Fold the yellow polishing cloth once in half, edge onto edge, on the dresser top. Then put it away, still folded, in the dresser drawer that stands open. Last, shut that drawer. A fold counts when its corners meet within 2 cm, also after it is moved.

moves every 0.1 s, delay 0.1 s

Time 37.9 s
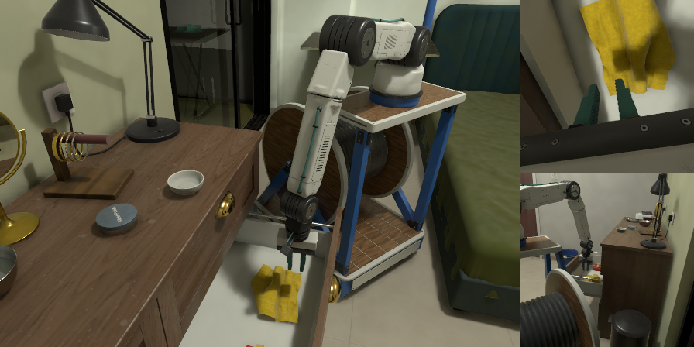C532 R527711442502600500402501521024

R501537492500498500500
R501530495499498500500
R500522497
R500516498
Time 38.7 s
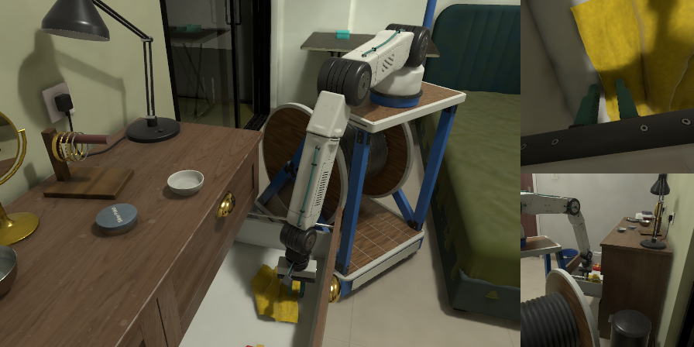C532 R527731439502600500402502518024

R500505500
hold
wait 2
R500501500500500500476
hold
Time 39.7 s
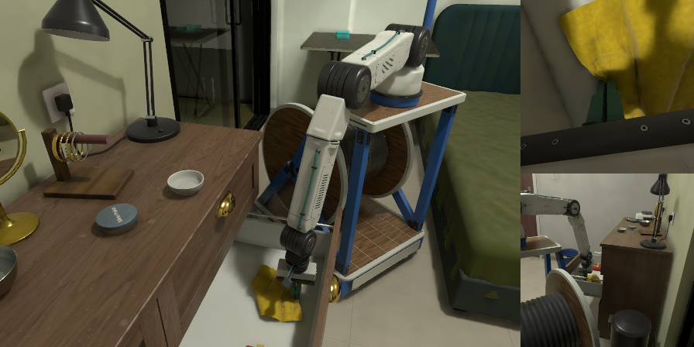C532 R527732439501600500402501519002

R500499501
R500494501
R498484501
R496473501
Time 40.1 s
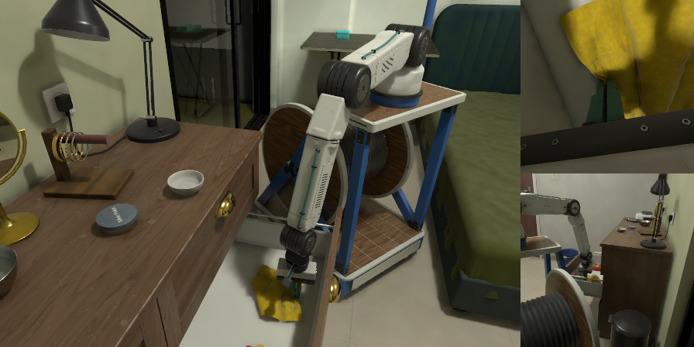C532 R527730440501600500402501519002

R495465502
R494461503
R494456504501501501500
R494452504501502503500
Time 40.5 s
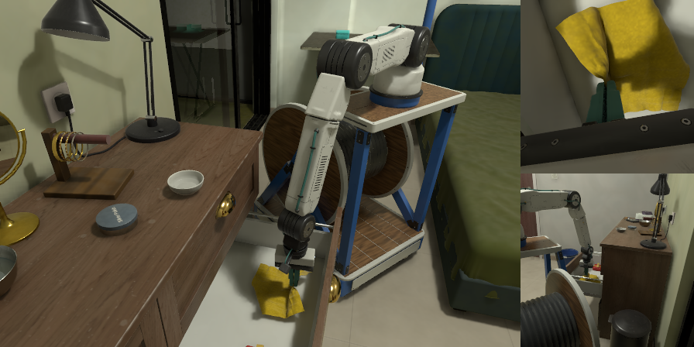C532 R524714441501600500402501519002

R493450505501503504500
R493449506502503504500
R493449507502503504500
R494449507501503504500
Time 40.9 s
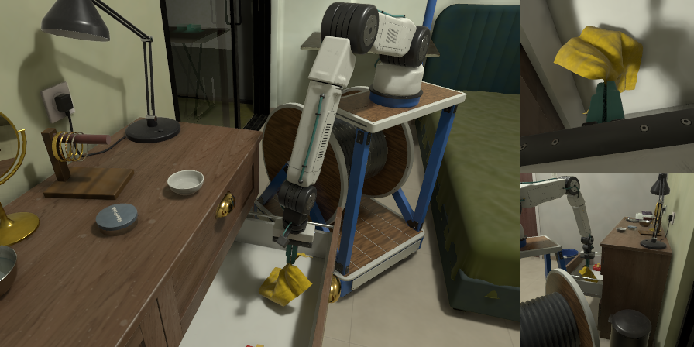C532 R522691443495600501403495523002

R494448508502503506500
R494449510503502509500
R495449512504501511500
R496449513504500512500
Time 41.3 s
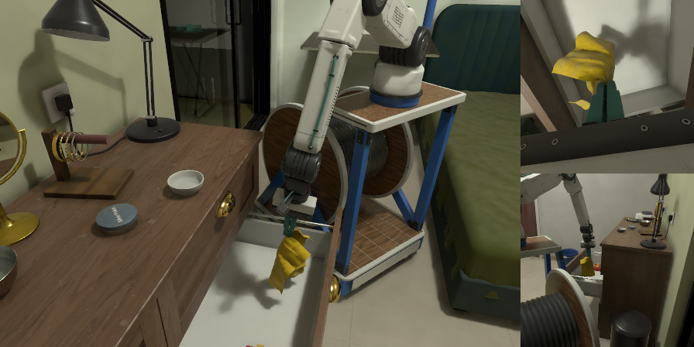C532 R519668447484599504405483526002

R496449514504500513500
R496449515504500513500
R495449514504500513500
R495449514505500514500
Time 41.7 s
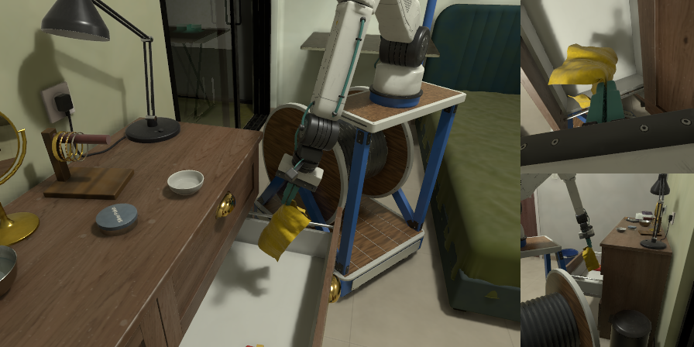C532 R517645453465593509410464524002

R493449515505501514500
R488449515504501514500
R486454514504500514500
R486462512504500513500
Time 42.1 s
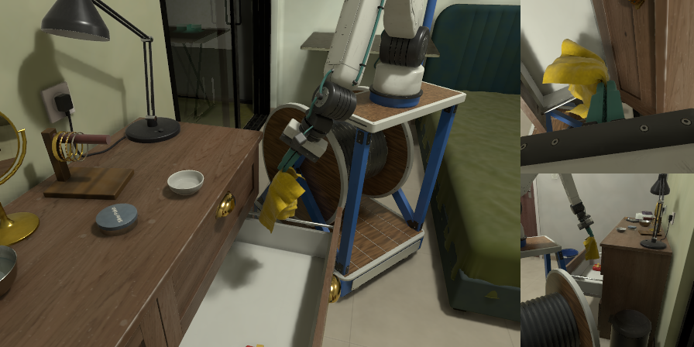C532 R513622460446583515420444522002

R487472509503500510500
R491482506502500506500
R495490503501500503500
hold
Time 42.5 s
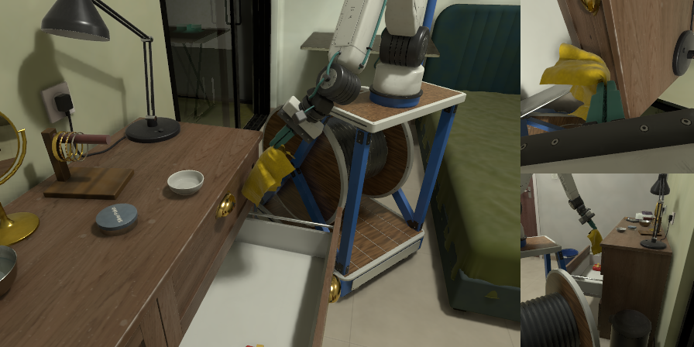C532 R508611463436575517428434520002

hold
hold
hold
hold
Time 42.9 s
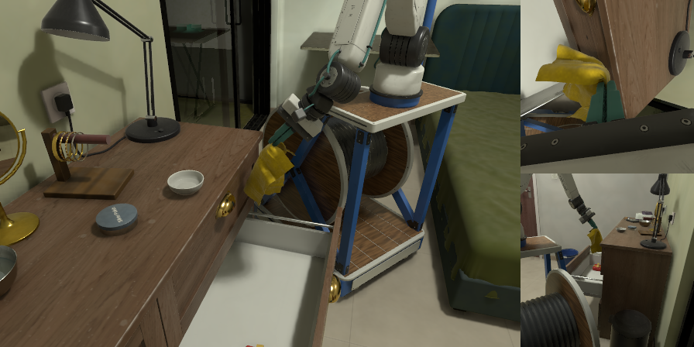C532 R508611464436575517428433520002

hold
hold
hold
hold
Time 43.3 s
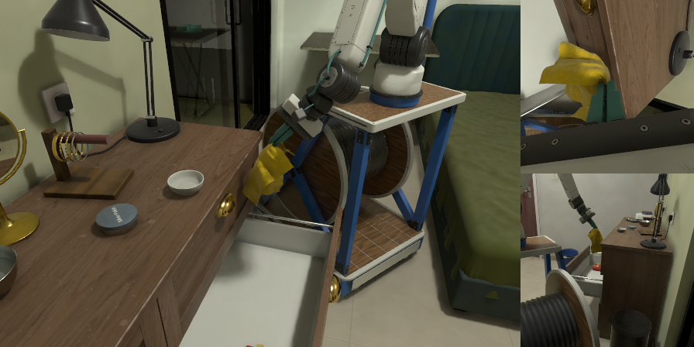C532 R508611464436575517428433520002

hold
hold
hold
hold
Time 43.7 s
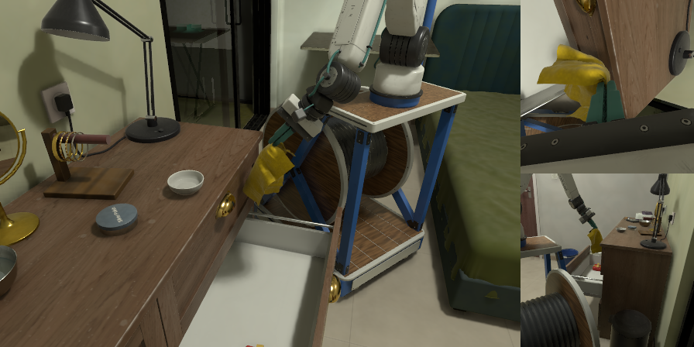C532 R508611464436575517428433520002

hold
hold
hold
hold
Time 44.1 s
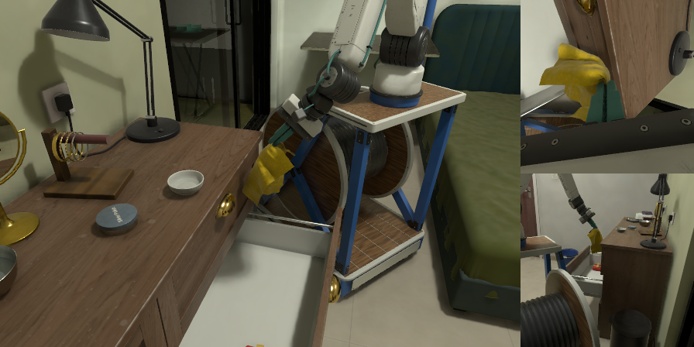C532 R508611464436575517428433520002

hold
hold
R495500502
R488501503
R480503505
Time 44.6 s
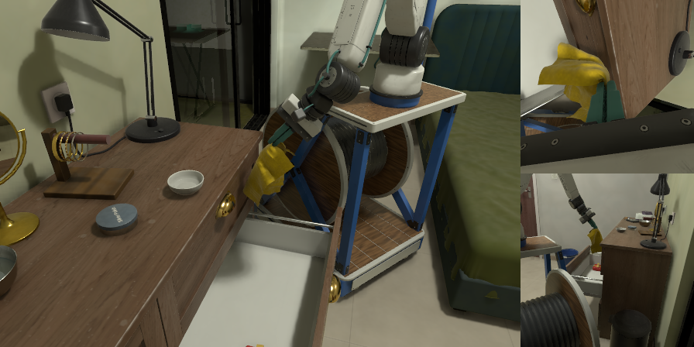C532 R506611464436575517428433520002

R474505508
R471505509500500501500
R470504509
R470504509500500500500
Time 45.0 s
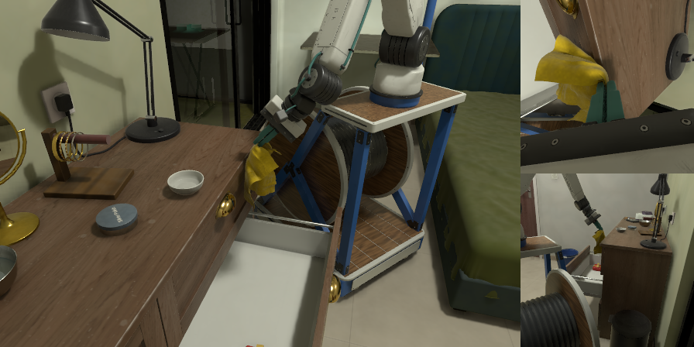C532 R494613467436574518428433520002

R470503509500500499500
R471504509499500498500
R470503509499500497500
R470502508499500497500
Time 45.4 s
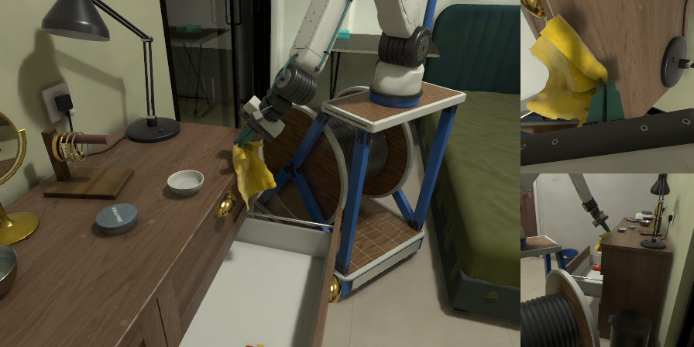C532 R481615471438576517426435520002

R471502508499500497500
R471502508499500496500
R470502509499500496500
R470503509499500496500
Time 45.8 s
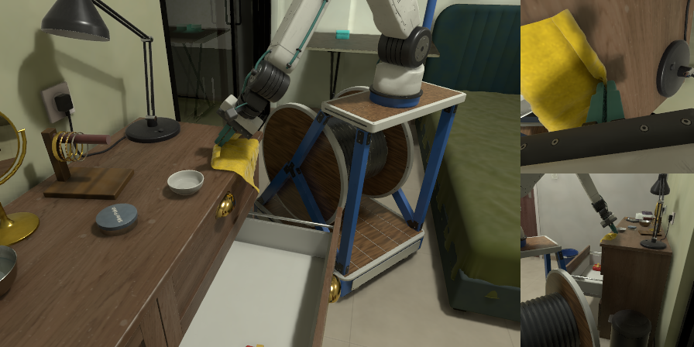C532 R467616475443580516423440521002

R471502509498500496500
R471503509498500495500
R471502508498500495500
R471503508499500495500
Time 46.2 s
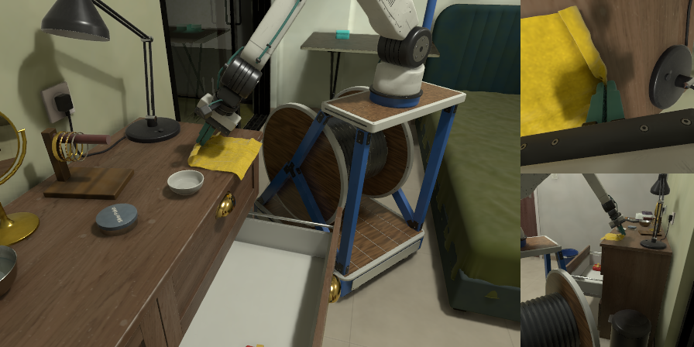C532 R454617478449585514418447523002

R473502508499500496500
R479502506499500497500
R487500504499500498500
R494500502499500499500
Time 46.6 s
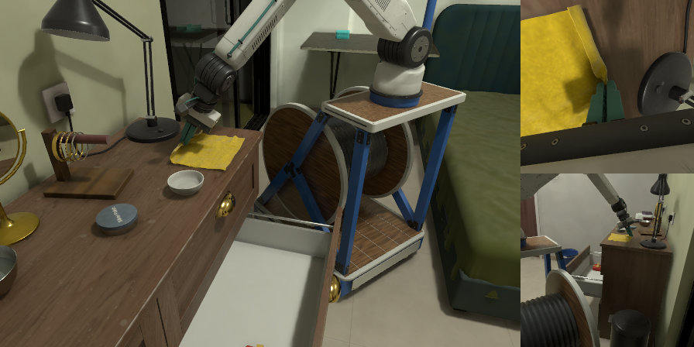C532 R443618481454588513415452523002

hold
hold
hold
hold
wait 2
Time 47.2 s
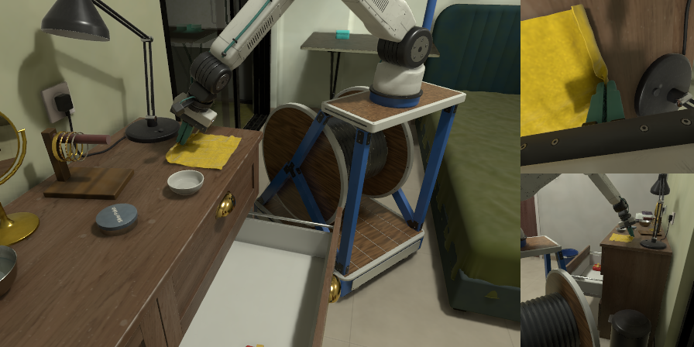C532 R443618481454588512415453524002

R501498500502499504500
R502497500503498509500
R504496499503498513500
R505496499504498516500
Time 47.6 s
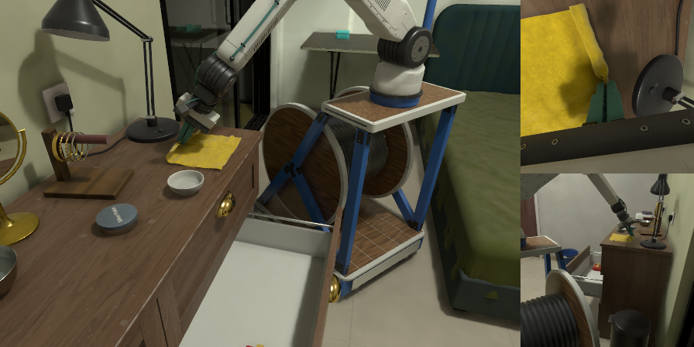C532 R443617481444581514421442520002

R505496499505497517500
R505495499505497517500
R506493498504499518500
R508492497504500518500
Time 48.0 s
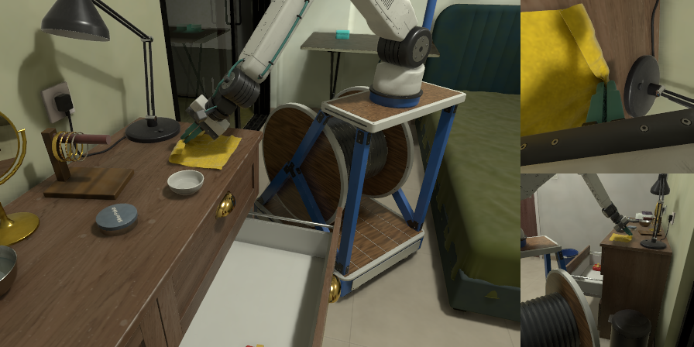C532 R446615481424563517438422513002

R508493497504500518500
R510493497503499517500
R517495495502499511500
R525497493501500506500
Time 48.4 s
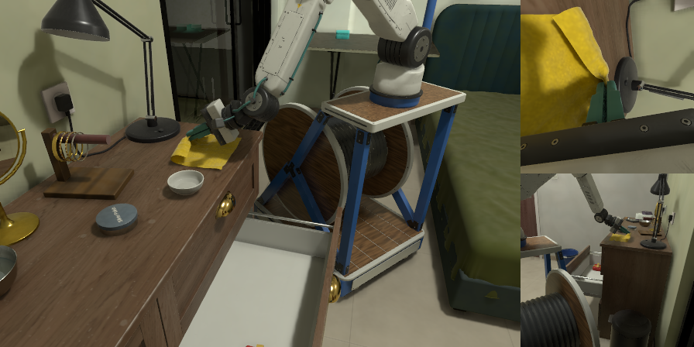C532 R452612479412544518457410509002

R529500493501501504500
R531502492501500503500
R532504492
R532506492
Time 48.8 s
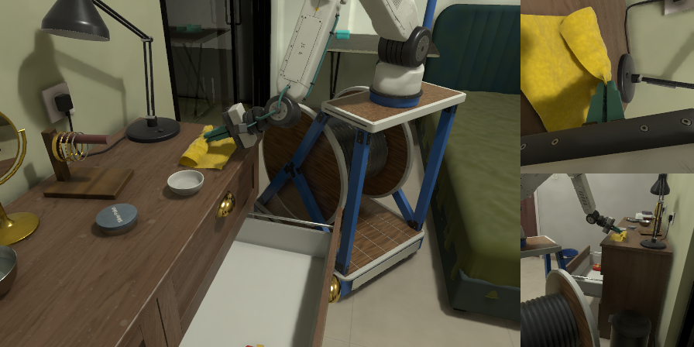C532 R466613476410539518462408508002

R531510492500501499500
R528512493500501498500
R520510495500500498500
R513507497499500498500
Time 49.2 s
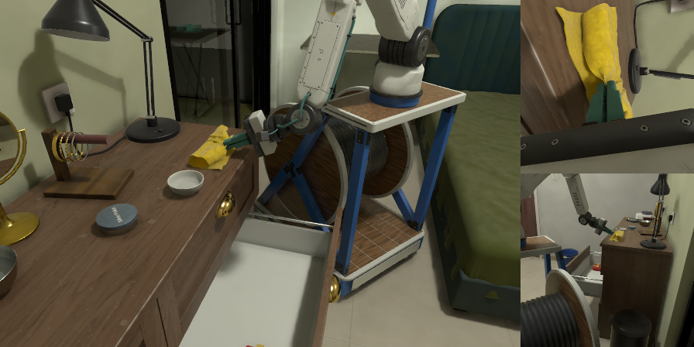C532 R478617473411541519460409508002

R506504498
hold
hold
hold
R500496500499500496500
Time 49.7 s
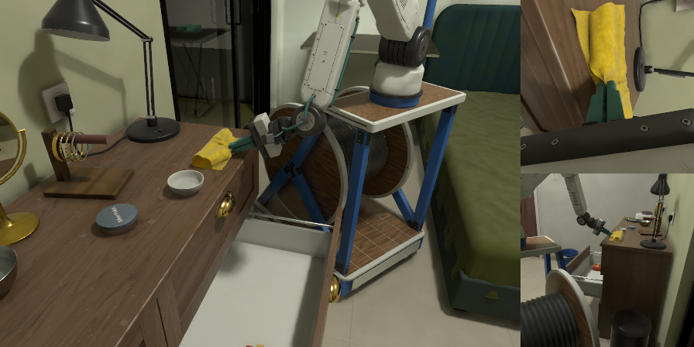C532 R479619472411542519459409509002

R500493500499500492500
R500491501498500488500
R500490501497500486500
R502490500496500485500
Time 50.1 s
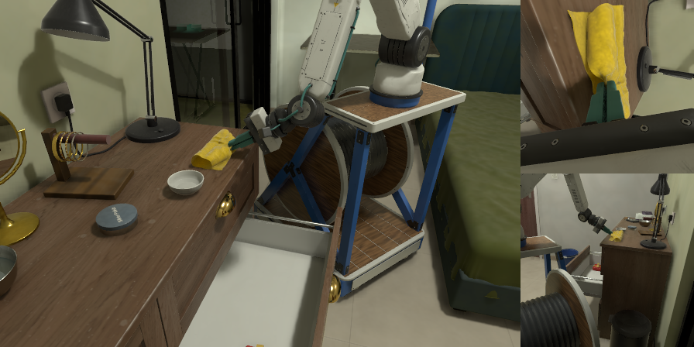C532 R479615472418555518446416511002

R506493498496500485500
R508495498497500485500
R509497498497500485500
R508498498497500487500
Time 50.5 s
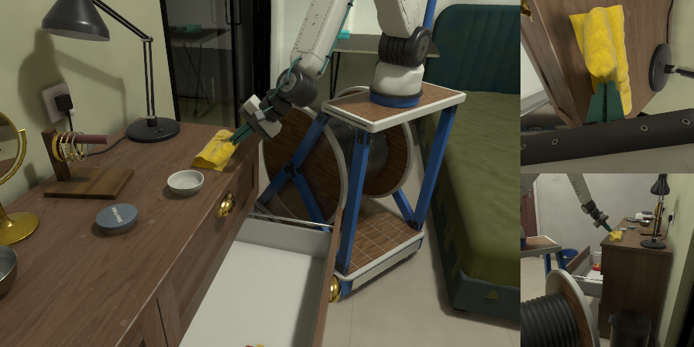C532 R482613472433573515429431515002

R507499498497500490500
R504499499498500494500
hold
hold
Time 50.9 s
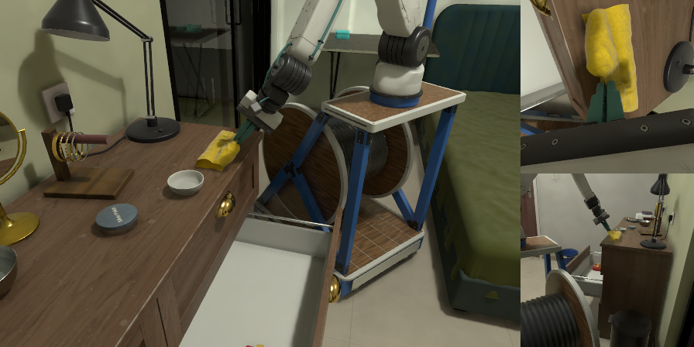C532 R484612471442581512421441517002

hold
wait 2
R501500501
hold
hold
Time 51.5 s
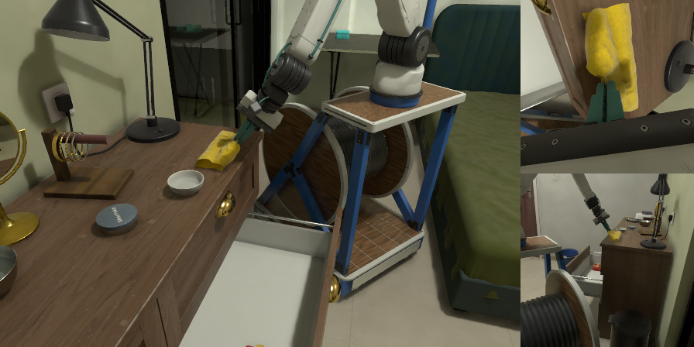C532 R484612471443581512421441517002

hold
hold
R499497501503500497500
R499493502506500493500
R499491501506501491500
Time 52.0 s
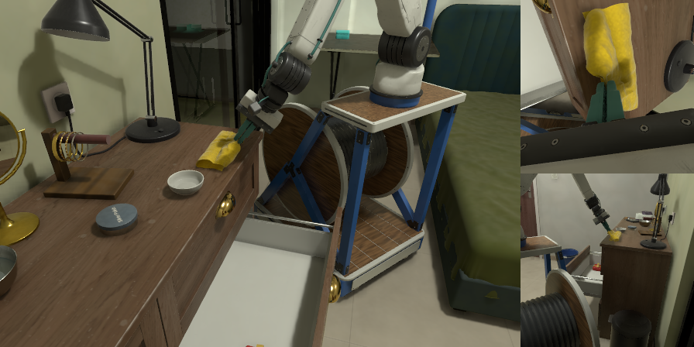C532 R484611471445582515419443515002

R499491501506501492500
R500495501504500495500
hold
hold
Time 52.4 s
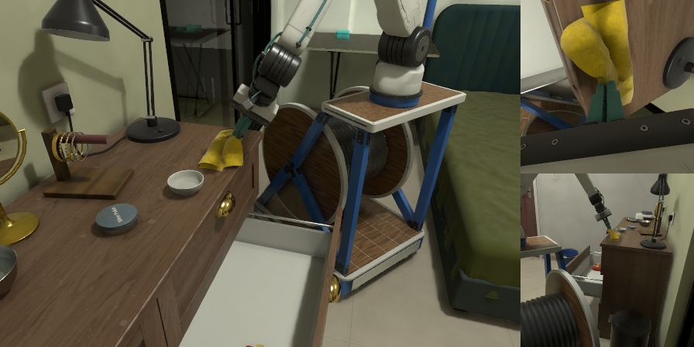C532 R484608472453586521414450512002

hold
hold
R500499499
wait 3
R496497501497500499500
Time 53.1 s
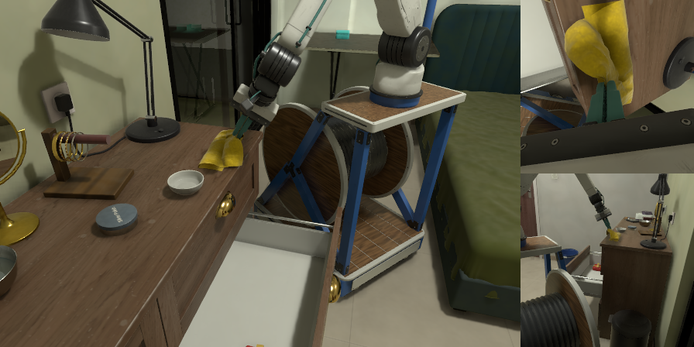C532 R484608472453586521414450512002

R490493502495500498500
R482489504492500497500
R475488506490500496500
R471490508492500495500
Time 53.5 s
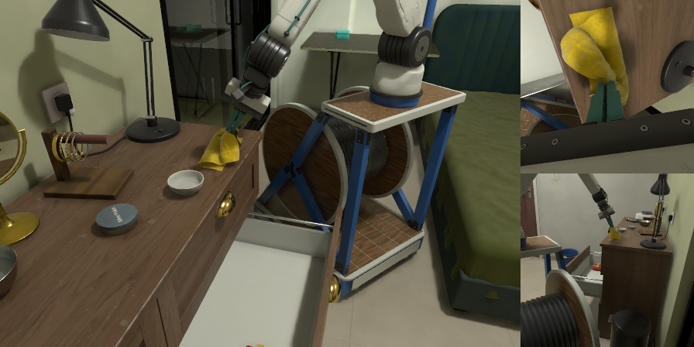C532 R476604473457590511412456517002

R469494508496500494500
R468500508498500493500
R469504508498500493500
R470509508498500492500
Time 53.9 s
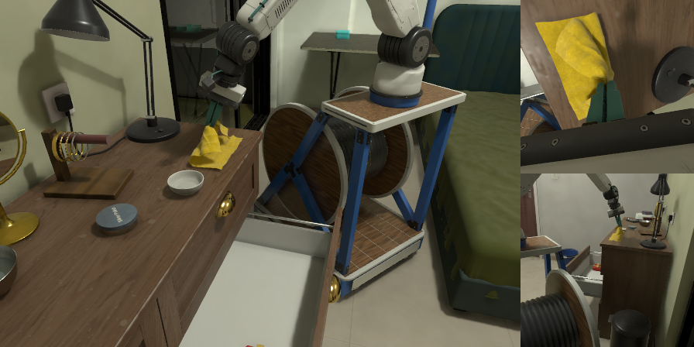C532 R462603476467594507408466519002

R471512508498500492500
R472516507498500491500
R473519506498500491500
R475522506498500490500
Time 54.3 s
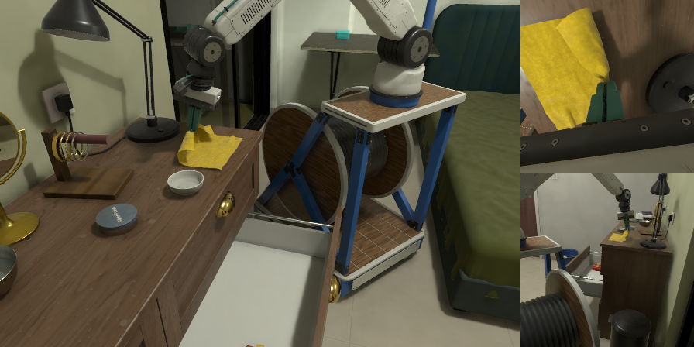C532 R449610479480598504404480520002

R478522506497500488500
R482520505497500488500
R485516504498501490500
R488512503498500491500
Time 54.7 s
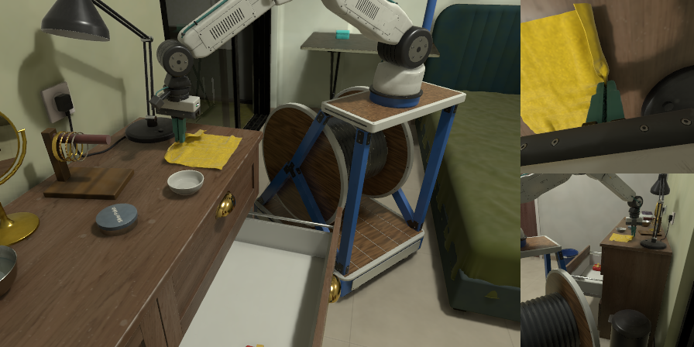C532 R441619482498600501402497521002

R492508502498500492500
R496504502
hold
hold
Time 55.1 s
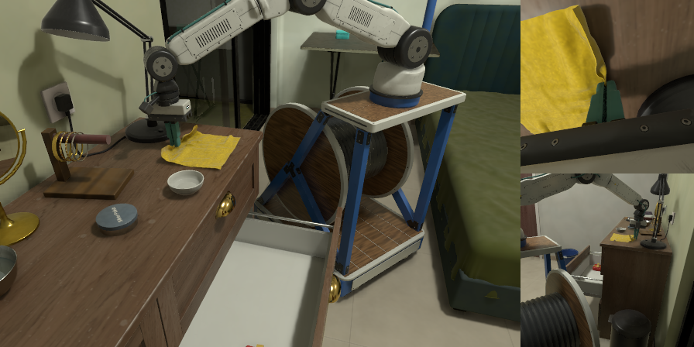C532 R439621482505600499402505521002

R500500499500500499500
hold
hold
hold
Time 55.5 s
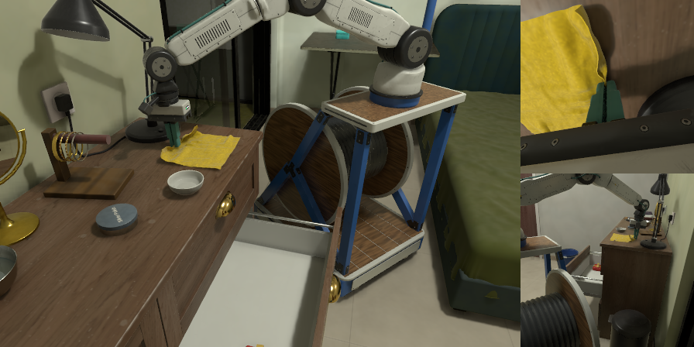C532 R438621482505600499402505521002

hold
R500500500500500500512
hold
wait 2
R500499501
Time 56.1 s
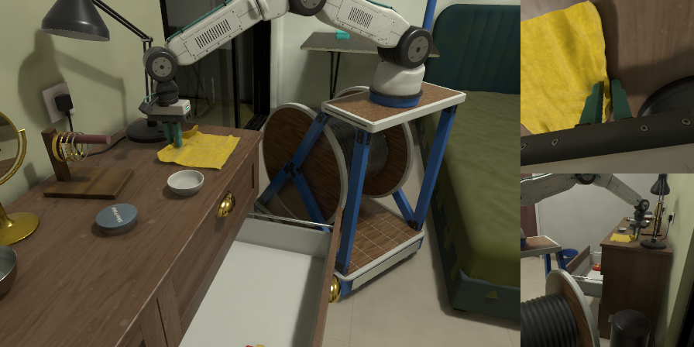C532 R438622482505600499402505521014

R500495501500500502500
R500490501500500503500
R502484502501500503500
R504481505501500503500
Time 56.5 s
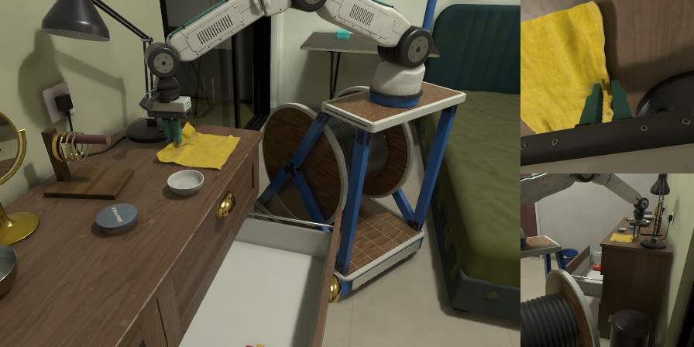C532 R439618483502600500402502521014

R507476509
R510474512
R509479510
R506487507
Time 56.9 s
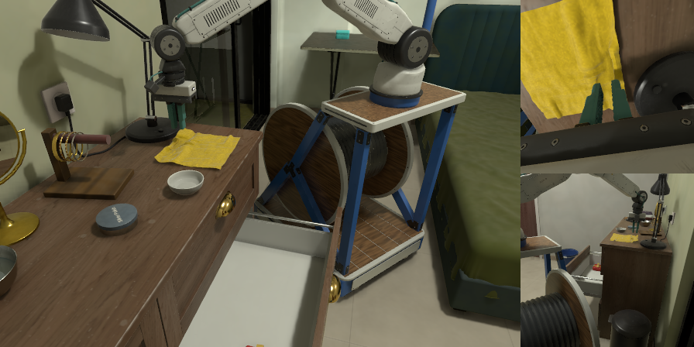C532 R442607487500600500402500521014

R503494504
hold
hold
R500500500
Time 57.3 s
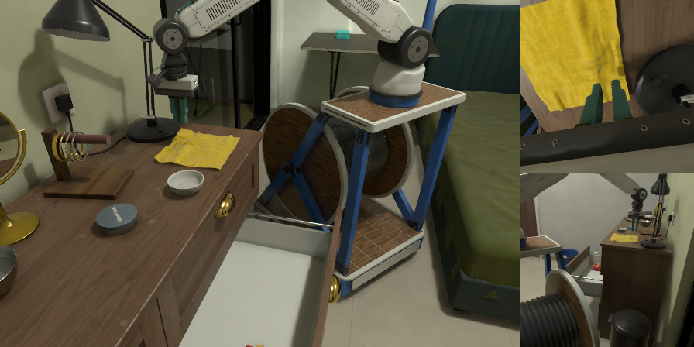C532 R443606488500600500402500521014

R500500500500500500508
R498503498
R495508496
R490515493
R486521490
R487524490
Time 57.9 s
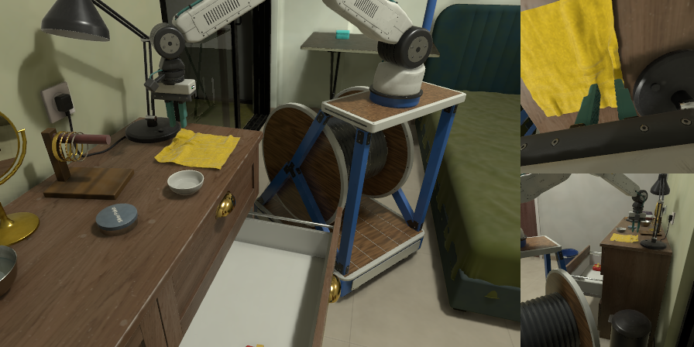C532 R440611485500600500402500521022

R490521493
R493518495
R497515497
R499512499
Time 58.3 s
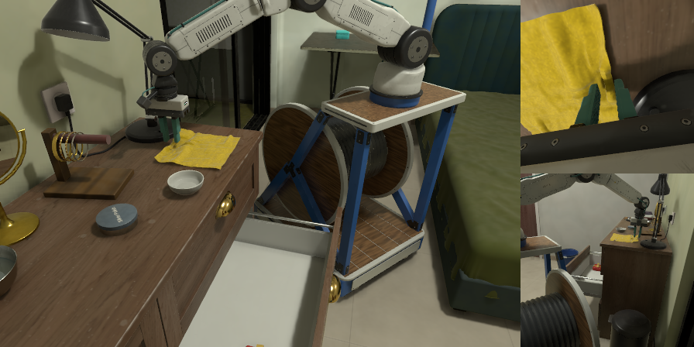C532 R436620482500600500402500521022

R499509500
R499505500
hold
hold
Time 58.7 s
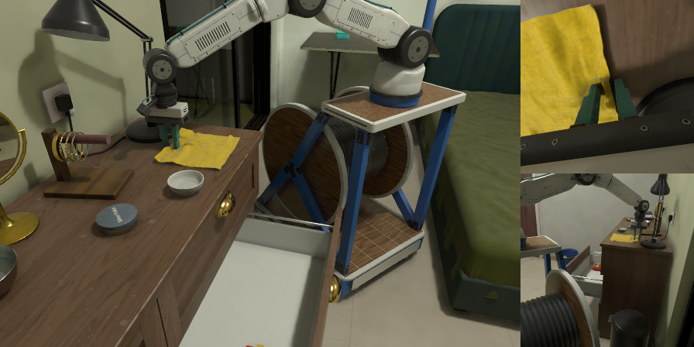C532 R435623482500600500402500521022

R501501500
R501501500500499500478
R500501500
hold
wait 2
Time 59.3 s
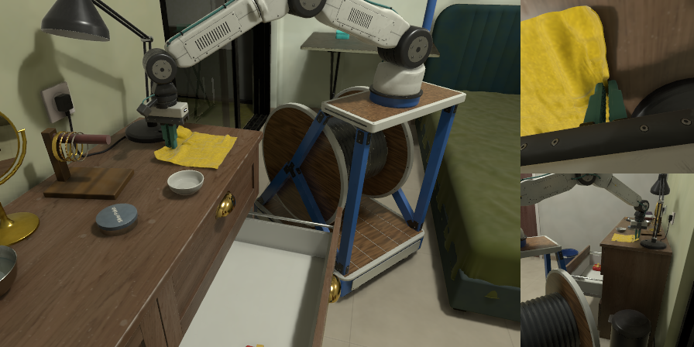C532 R435622482500600500402500520002

hold
R501502500
R501500500
R500497500
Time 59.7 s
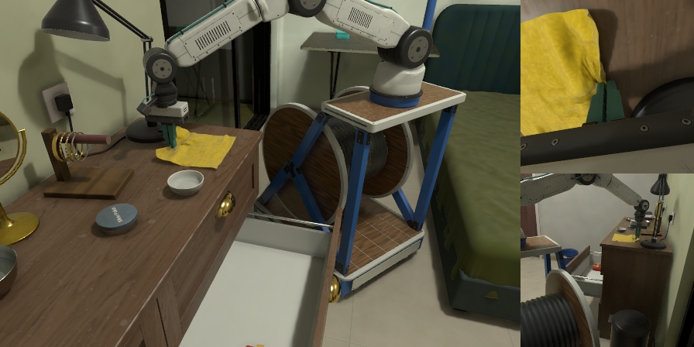C532 R435622482500600500402500520002

R500494500
R500494500
hold
R500499500
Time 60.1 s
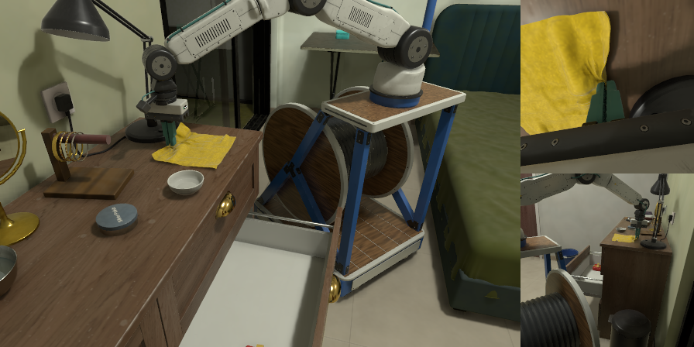C532 R435621482500600500402500520002

hold
hold
R500499500500500501500
R501499500501500505500
R502499500502500509500
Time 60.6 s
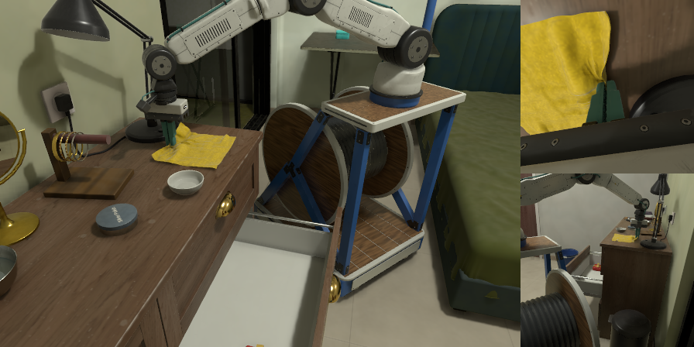C532 R435620482499600500402499520002

R502499500503500513500
R503498500504500516500
R504497499504500517500
R504497499504500517500
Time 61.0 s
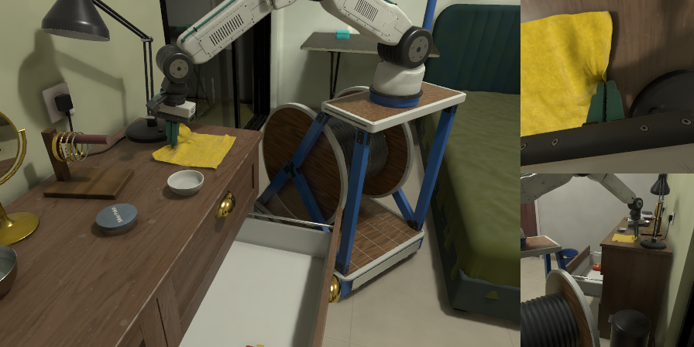C532 R437620482478597505405477519002

R503497500504500517500
R503497499504500517500
R503497499503500517500
R504497499503499517500
